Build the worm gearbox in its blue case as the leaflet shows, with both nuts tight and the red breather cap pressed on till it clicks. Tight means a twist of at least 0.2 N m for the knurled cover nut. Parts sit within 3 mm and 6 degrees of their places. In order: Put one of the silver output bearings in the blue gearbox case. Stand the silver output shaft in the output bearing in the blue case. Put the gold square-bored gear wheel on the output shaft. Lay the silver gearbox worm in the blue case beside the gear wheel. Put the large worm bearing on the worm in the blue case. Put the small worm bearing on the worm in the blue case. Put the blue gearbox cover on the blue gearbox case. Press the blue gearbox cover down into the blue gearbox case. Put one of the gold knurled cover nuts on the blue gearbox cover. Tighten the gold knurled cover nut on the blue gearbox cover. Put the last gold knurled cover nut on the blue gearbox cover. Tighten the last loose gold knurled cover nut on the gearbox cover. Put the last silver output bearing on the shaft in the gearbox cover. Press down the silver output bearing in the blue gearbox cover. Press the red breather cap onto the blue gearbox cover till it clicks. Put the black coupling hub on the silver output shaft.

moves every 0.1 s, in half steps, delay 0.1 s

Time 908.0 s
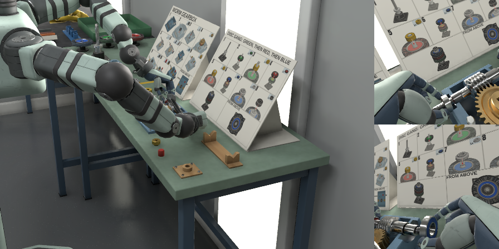C525 R502664614463542583592501540022t513516604i512563605m506538552r491536547e455602528 L483663653520587454408500460008t509474604i512444606m506463562r492466556e409583707

L490504508t504496499i501506498m500500498r500500498
L491504510i501506499m500500497
L493504505r500500497
L496504501m500500497
L497502499r500500498
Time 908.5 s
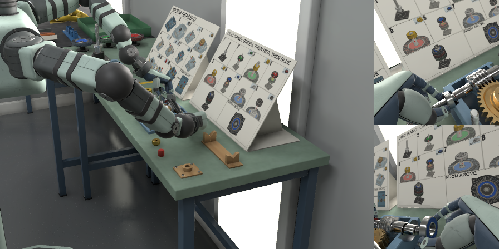C525 R502664614463542583592501540022t513516604i512563605m506538552r491536547e455602528 L482664654520587454408500460003t513471603i513449605m506463559r492466553e409583708

L499500496r500499498
L500498496i500502499
L500496496
L500494494
L500492494
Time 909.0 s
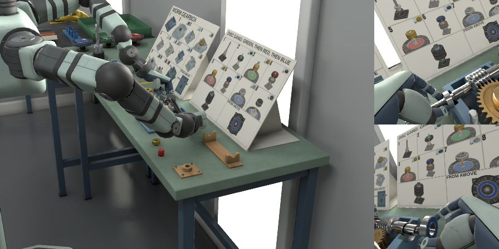C525 R502664614463542583592501540022t513516604i512563605m506538552r491536547e455602528 L482664654520587454408500460003t512471603i513449604m506463558r492465551e409583708

L500492494i500502500
L500494494
L500496496
L499496496
L499498496
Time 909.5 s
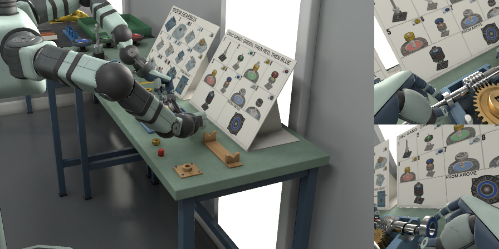C525 R502664614463542583592501540022t513516604i512563605m506538552r491536547e455601528 L482663653520587454408500460003t512471603i513448605m506463558r492465551e410583707

hold
L499498496
hold
L499498496
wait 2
R492498497
R487498494
R486498503501502497500
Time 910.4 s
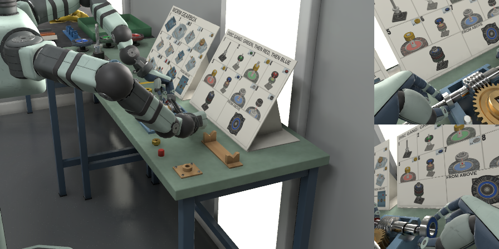C525 R501664613463542583592501540022t513516604i512563605m506538552r491536547e455601527 L483663653520587454408500460003t512472603i513449605m506463558r492465551e410583706

R487498511
R489498515500500500500
R491498514t500513498
R492498514
R492498512
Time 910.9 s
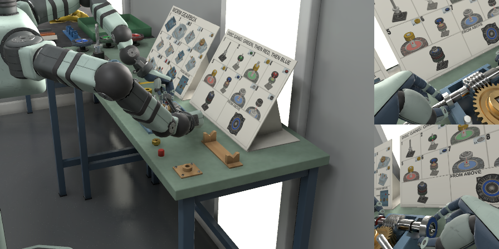C525 R499664617464542583592500540022t513516605i512563605m506538552r491536547e455601528 L483663653520587454408500460003t512472603i513449605m506463558r492465551e410583706

R493498509
R495498509
hold
R496498501
hold
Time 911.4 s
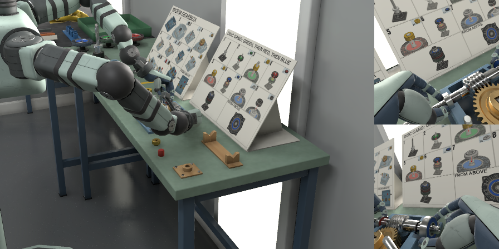C525 R498664619464542583592500540022t512516605i512563605m506538552r491536547e456601529 L483663652520587454408500460003t512472603i513449605m506463558r492465551e410583706

hold
R497496503
R494496507
R493496509
R495496509t502510498i502491499
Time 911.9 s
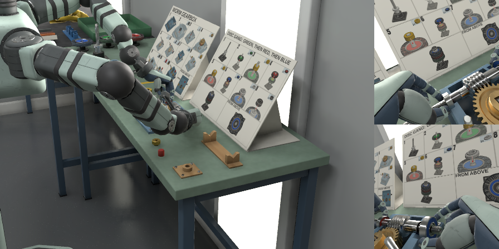C525 R497664620464542583592500540022t512516605i512563605m506538552r491536547e456601529 L483663652520587454408500460003t512472603i513449605m506463558r492465551e410583706

Rt501503500i501497500
Rt501500500i500501500
Rt500499500
R493496505i500501500
Rt501499500i500501500
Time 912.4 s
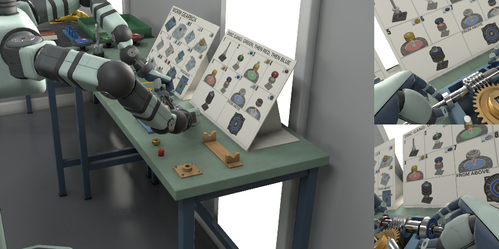C525 R498663620464542584592500539024t511514605i512564605m506538552r491536547e456601529 L483663652520587454408500460003t512472603i513449605m506463558r492465551e410583706

Rt501497500i500503500
R495498504t502494500i501505500m500499503r500499502
Ri501506500m500500505r500498505
Rt504495500i501503500m500500505r500498505
Rt504496500i500499500m500500505r500499505
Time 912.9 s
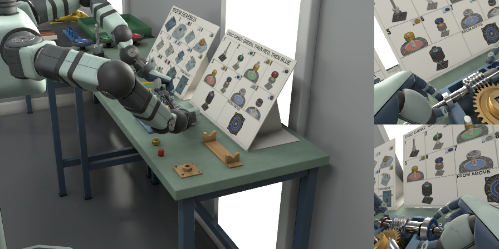C525 R498663620464542584592500539030t510511604i512570605m506537556r491534551e456601529 L483663652520587454408500460003t512472603i513449605m506463558r492465551e410583707

Rm499500505r500500504
Rt502498500m499499504
Rt502499500
Rm500500501
Rt501500500
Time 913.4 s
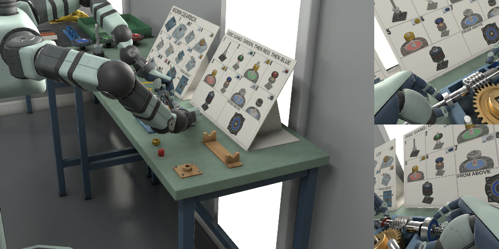C525 R497663620464542583592500540031t513509604i512568605m505536562r491534555e456601529 L483663652520587454408500460003t512472603i513449605m506463558r492465551e410583706

hold
Rt500501500
hold
hold
R496500501t500502500
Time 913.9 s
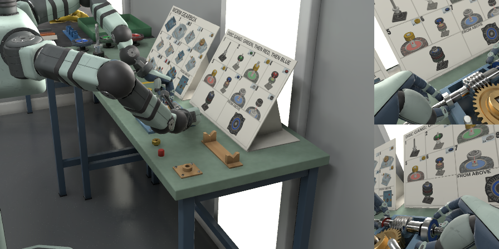C525 R497663620464542583592500540031t513509604i512568605m505537562r491534555e456601529 L483663652520587454408500460003t512472603i513449605m506463558r492465551e410583706

R501502491495500498500
R505504481490500495500i500498500
R507502480491500495500t499505500i500495500
R503500486t499508500i500492500
Rt499510500i500490500
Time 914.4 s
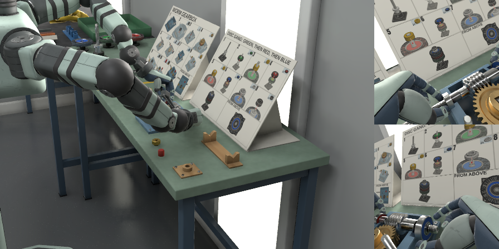C525 R499664617465547581592500540026t513512604i512565605m505537562r491534555e455599528 L483663652520587454408500460003t512472603i513449605m506463558r492465551e410583706

Rt500506500i500495500
Ri500495500
Rt500503500
Rt500501500
R496498501t501506499i501493498m500500499r500500499
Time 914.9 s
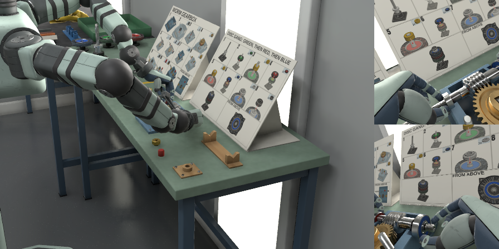C525 R499664617465547581592500540014t513521604i513557605m505537562r491534555e455599528 L483663652520587454408500460003t512472603i513449605m506463558r492465551e410583706

R496498506t500501500i500499500m501500500r501500500
R495498509t500502500i500497500m501500500
R494498507t499499501i499503501m500500501r500500501
R495498504
R494496507i500503500
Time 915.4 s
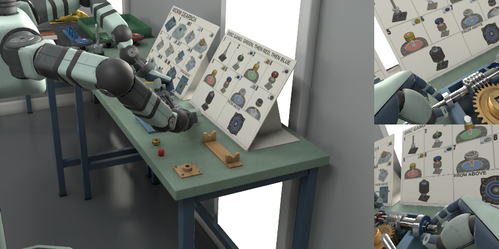C525 R498664618465547581592500540010t512522605i513554605m506537562r492534555e456599528 L483663652520587454408500460003t512472603i513449605m506463558r492465551e410583706

R495494509i500503500
R495492509i500504501
R493490509t501500500
R492492512
R495498509i500501500
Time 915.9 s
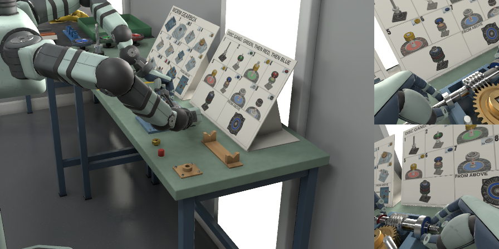C525 R498663619465547581592500540012t512522605i513557606m505537563r491534556e456598529 L483663652520587454408500460003t512472603i513449605m506463558r492465551e410583706

R496500506i500499500
R494502507
R494502507i500498499
R492502507t500501499
Rt500502499
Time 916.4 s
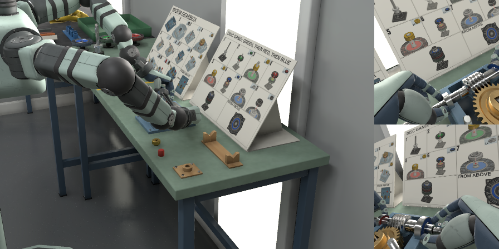C525 R498663620465547581592499539013t512521605i513557605m505537563r491534556e456599529 L483663652520587455408500460003t512472603i513449605m506463558r492465551e410583707

hold
Rt501505499i501496499m500500499r500500499
Rt501510498i501492498m500500498r500500498
Rt501512498i501489498
R495500504t501508499i501493499 L497498497t501501501i500500499m500500501r500500501
R494500502t501501500i501499500m500500501r500500501 L497498499t501505501i500496500m499500502r500501503
R496500501498500501500t500496500i500504500 L496498501t501508501i500494500m499499503r500501504
R497498499t500495500i500505500 L495494504t501508501i500493501m500500502r500501504
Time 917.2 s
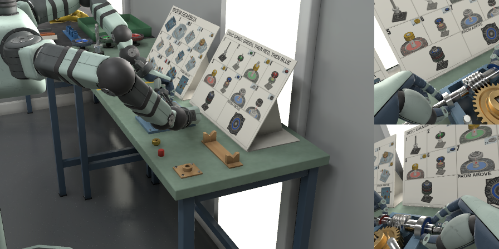C525 R498663620465547581592500539014t513521605i513558605m505537562r491534555e456599529 L482663653520587454408500460008t512475604i513447604m505463560r492466553e410583707

R498488494t500494500 L493482509t501507500i500493501m500500502r500500502e492500512
R501472491t500494500i500505500 L492466514t500503500e486488514
R503444490t500498500i500501500 L492438512t500501500i500499500
R500420489e474470467 L492414512500502500500t500501500i500499500m500500501
R497414486497496497500t500501500 L484418526503508501500t500504500i500496500
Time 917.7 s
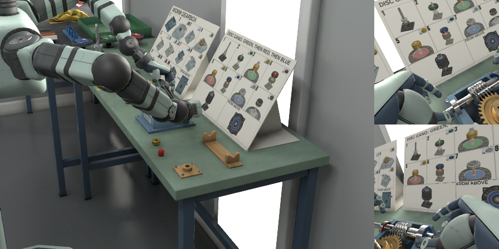C525 R498653618465547581592500539022t512516605i513563605m505537562r491534555e452594524 L481651655520587454408500461017t513481605i513440605m505463562r492466555e405575710

R494422485493494492500i500499500 L474434544507516502500t500507500i499493500
R493446481484490487500 L462466568509526501500t500510500i499490500
R491470478477484481500 L454492587510534498500t500511500i500489500
R490482474474482478500 L450504592511536496500t500512500i500489500
R488484470474484478500 L451506590513536495500t500511500i500490500
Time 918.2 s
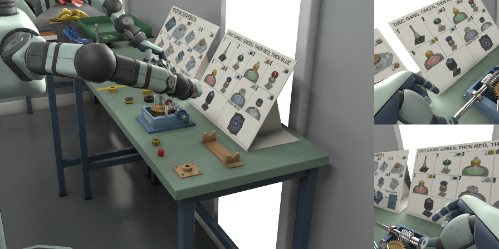C525 R497641612465563569587495549021t513516605i513562605m505537562r491534555e446586518 L471643674510590458401503484037t512494605i513426606m505463562r492466555e387571724

R489486466474484478500 L451506588513536495500e430522547
R488486464477482479500 L449506589512536493500
R489486468477482479500 L450508591512536493500
R490486469474484478500 L450506592513536495500
R488486468474484478500 L450506592513538495500
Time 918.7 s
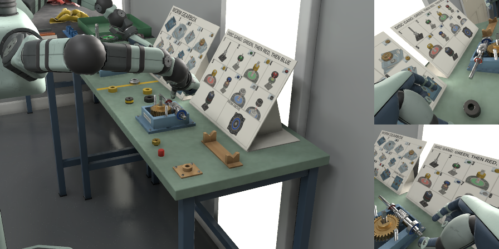C525 R495638602471584547577491564021t513516605i513562605m505537562r491534555e441580515 L458645698502594467402508518048t513502605i512420606m505463562r492466555e369576733

R488486468474484478500 L450506591513536495500
R487488466474482478500 L449508589515536494500
R489488466475482480500 L451506588515536494500
R489486468475484480500 L451506588513536495500
R488488468474484478500e489484498 L451506588513536495500
